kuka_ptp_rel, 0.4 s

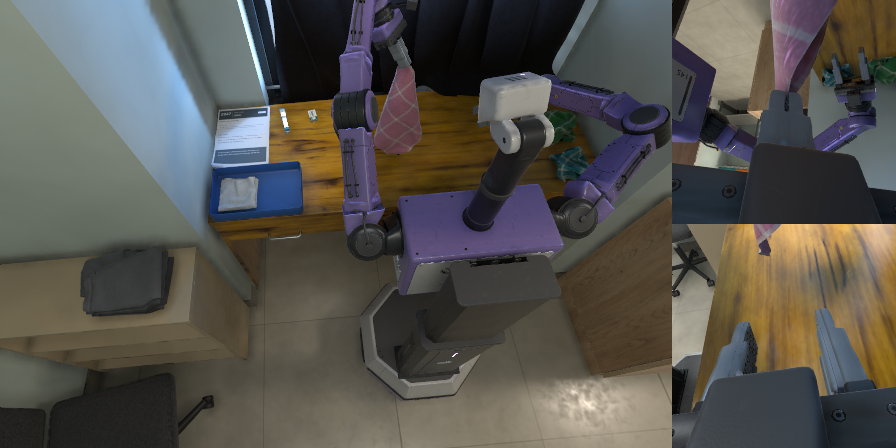R joints 125 50 32 89 31 -75 -88, 532 -186 199, -3 91 -41, 100 4 0, 50. L joints 140 3 23 43 73 -142 132, 530 90 447, -32 -47 -82, 82 -57 0, 2. Torso joints 668. Base. Camera -342 318 1179, 47 0 -88, -8 -100 -4

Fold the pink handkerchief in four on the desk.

L: GRIP(0.2)
